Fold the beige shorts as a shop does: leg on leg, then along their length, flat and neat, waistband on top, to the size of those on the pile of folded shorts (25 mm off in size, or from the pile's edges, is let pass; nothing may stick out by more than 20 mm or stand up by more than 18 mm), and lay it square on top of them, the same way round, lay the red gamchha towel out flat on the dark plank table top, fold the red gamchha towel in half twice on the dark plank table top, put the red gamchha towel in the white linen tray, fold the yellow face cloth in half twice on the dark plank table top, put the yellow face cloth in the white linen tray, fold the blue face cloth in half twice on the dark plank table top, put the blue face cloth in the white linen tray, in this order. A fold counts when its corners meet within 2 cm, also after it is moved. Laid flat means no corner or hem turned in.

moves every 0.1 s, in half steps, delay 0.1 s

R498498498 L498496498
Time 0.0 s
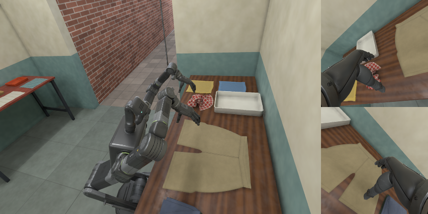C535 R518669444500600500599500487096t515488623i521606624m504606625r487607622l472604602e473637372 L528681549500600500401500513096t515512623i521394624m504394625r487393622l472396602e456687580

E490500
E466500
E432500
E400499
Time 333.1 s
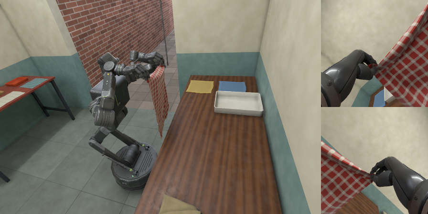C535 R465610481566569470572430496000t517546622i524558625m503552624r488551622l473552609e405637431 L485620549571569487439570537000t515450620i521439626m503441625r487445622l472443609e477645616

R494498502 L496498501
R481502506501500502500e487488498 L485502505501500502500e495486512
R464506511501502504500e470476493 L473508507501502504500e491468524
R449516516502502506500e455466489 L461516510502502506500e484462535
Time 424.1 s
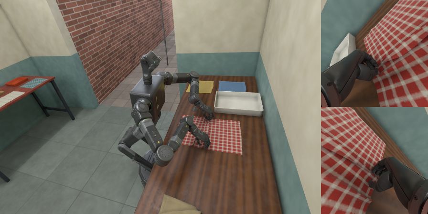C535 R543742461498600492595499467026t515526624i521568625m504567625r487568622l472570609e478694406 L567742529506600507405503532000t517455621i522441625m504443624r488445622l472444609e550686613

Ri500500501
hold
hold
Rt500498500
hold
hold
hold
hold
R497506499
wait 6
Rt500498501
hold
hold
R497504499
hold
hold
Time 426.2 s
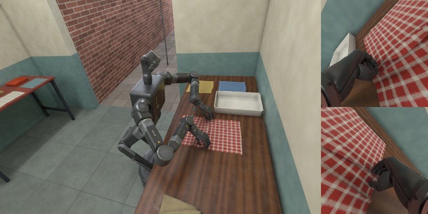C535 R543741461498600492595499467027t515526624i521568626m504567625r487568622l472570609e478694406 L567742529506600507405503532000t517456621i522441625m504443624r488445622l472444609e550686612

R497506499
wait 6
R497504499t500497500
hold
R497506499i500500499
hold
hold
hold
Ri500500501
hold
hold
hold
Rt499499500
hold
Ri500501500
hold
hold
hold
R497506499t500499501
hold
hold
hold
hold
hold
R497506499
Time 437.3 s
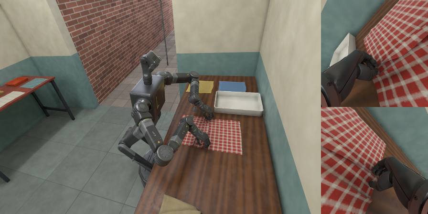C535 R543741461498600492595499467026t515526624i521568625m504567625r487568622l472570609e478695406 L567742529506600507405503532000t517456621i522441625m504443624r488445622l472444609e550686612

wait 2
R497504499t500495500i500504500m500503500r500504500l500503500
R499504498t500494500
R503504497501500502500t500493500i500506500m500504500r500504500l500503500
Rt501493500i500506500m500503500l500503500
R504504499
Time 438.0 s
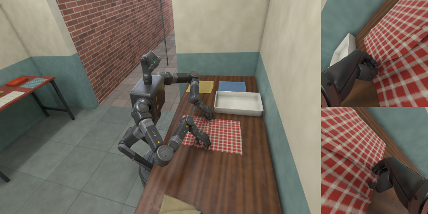C535 R543742461498600492595499467033t515522624i521570625m504571625r487572622l472573609e478695406 L567742529506600507405503532000t517456621i522441625m504443624r488445622l472444609e550686613

Ri501504501r500501500
Rt500497501i501504501
Rt500505500i501500500m500499500r500495500l500495500
Rt501512499i500496500m500497500
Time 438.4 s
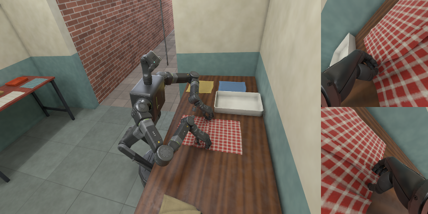C535 R544742461498600492595499468040t515518624i521573625m504572625r487573622l472575609e478694406 L567742529506600507405503532000t517456621i522441625m504443624r488445622l472444609e550686612

Rt501518497i500493499m500496499
Ri500493499m500496499r500498500l500498500
Rt500504500r500497500l500496500
R496504499t499490502i500503501m500502501r500503500l500502500
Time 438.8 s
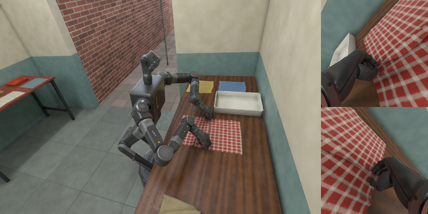C535 R544742461498600492595499467018t516534622i521567624m504568624r487567622l472570609e478695406 L567742529506600507405503532000t517456622i522441625m504443624r488445622l472444609e550686613

Rm500502501
R494506500498500501500t499495502i500501502m500499501r500501500l500501500
R494506500t500503500i500501501m500499500r500495500l500496500
R492506501t501513497i500496499m500497499l500495500
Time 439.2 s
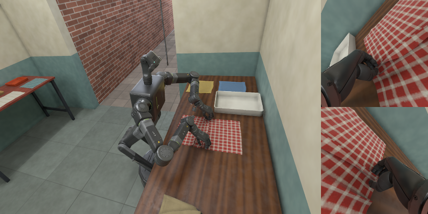C535 R544742461499600491595499468026t515527624i521568625m504569625r487569622l472571609e478695406 L567742529506600507405503532000t517455621i522441625m504443624r488445622l472444609e550686613

Rt503524492i499488496m500493498r500495500l500495500
R492506501t503528488i499484495m500491497
R494504502t503521490i500487496
R494504502t502517492i500489497m500494498r500498500l500498500
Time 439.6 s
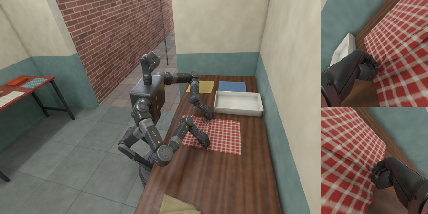C535 R543742461498600491595499467002t516545619i520560623m504563623r487563622l472565609e478695406 L567742529506600507405503532000t517456622i522441625m504443624r488445622l472444609e550686613

R494504502
R492504502t502517491i499487496m500493498r500498500l500498500
R492506502t502518491i500486496m500492498r500497500l500497500
Rt502519491
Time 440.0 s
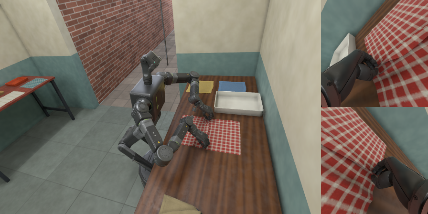C535 R542742462499600491595499468001t516546619i520561624m504562624r487561622l472563609e478695406 L567742529506600507405503532000t517456621i522441625m504443624r488445622l472444609e550686613

R494506502i500485495
R492506502t502520490m501491497r500498499l500498500
Rt502521489i499484494
Rr500498500
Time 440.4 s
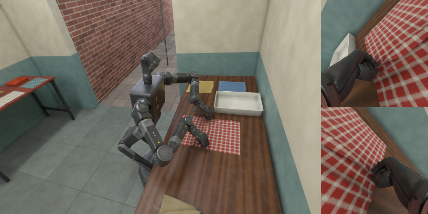C535 R542742462499600491595498467001t517546620i521561624m504562625r487558622l472560609e478695406 L567742529506600507405503532000t517456621i522441625m504443624r488445622l472444609e550686613

Ri499483494m500491496
Rl500499500
hold
R496500499 L496502501
R496492499 L497492503
R498476501 L497476503
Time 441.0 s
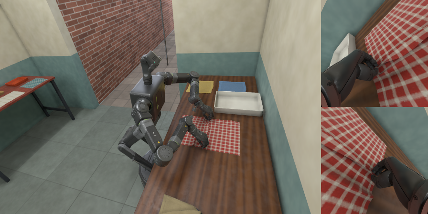C535 R541742462498600491595499468000t517546620i521561625m504561625r487557622l472558609e478695406 L566742529505600507405503532000t517455621i522441625m504444624r488445622l472444609e550686613

R498456501t502522489m501490497r500499500 L498458501r500501500
R498446501499498498500 L498446501
R498444501499498496500i499483493m501490496l500499500 L496446501501502497500i498518493
R498446501498496494500t502523487i499482493m500489495r500499500 L496446501501504496500
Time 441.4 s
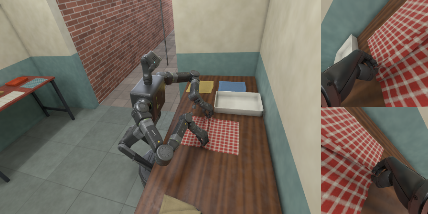C535 R541734462499600491595498468000t517546621i521561625m504561626r487556622l472558609e479693405 L566734529505600508405502533000t517455621i522441625m504444624r488446622l472444609e551684613

R498446501498496494500l500499500 L494446502498504494500e505472503
R498446501498494492500e506472492 L494446502498504492500e504470505
R498446501496494493500i498481493 L494446502498504492500t503475487l500501500
R500446500495492491500 L494446500498504492500
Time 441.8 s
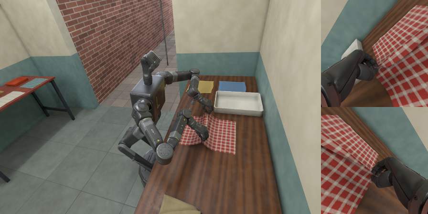C535 R542723462503599490596494471000t517546621i522561625m504561625r487555622l472557609e480689404 L566724530510599507407507535000t517455621i522442625m504444624r488446622l472444609e552678614

R500446500498494492500r500499500l500499500 L494446500498504492500
R498448501498494492500t502524487 L494448502m500507497r500501500
R498446501498496494500 L496446501501502496500t502475486i498519492
R498448501 L496446501
